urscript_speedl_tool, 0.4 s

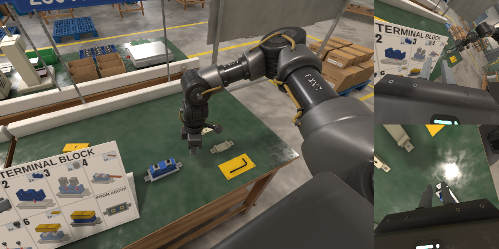R 22 571 420, -1 100 0, 7 0 -100, 22. L -385 376 134, 47 41 78, 84 -48 -26, 24. Head -29 46. Camera 1510, 0 72 70, 100 0 0

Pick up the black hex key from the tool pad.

speedl(in_tool([0.061, -0.009, 0.011, -0.01, 0.01, -0.68]), a=5) # right
rq_move(205) # right
speedl(in_tool([-0.008, 0.050, 0.097, 0.10, -0.18, -0.31]), a=5) # left
rq_move(199) # left
set_head([0.00, 0.00])
